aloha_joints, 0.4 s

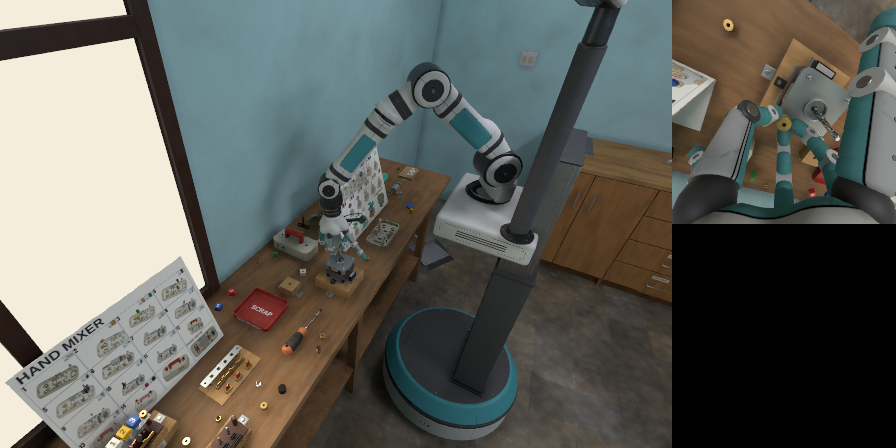R joints -35 41 104 8 41 -38, 461 304 121, -14 1 -99, 40 92 -4, 16, tips 0 -16 147, 111 -36 131, 9 13 147, -9 13 147, -111 -36 131. Torso joints 742. Base. Camera -25 1137 958, 41 -69 -60, -85 -52 2
[-0.604, 0.715, 1.811, 0.135, 0.724, -0.661, 0.10, 0.000, -0.016, 0.147, 0.111, -0.036, 0.131, 0.009, 0.013, 0.147, -0.009, 0.013, 0.147, -0.111, -0.036, 0.131, 0.742, 0.000, 0.000, 0.000]

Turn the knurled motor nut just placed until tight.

[-0.579, 0.663, 1.913, 0.257, 0.578, 0.097, 0.00, 0.000, -0.007, 0.142, 0.108, -0.035, 0.133, 0.004, 0.006, 0.143, -0.005, 0.005, 0.142, -0.109, -0.035, 0.133, 0.742, 0.000, 0.000, 0.000]
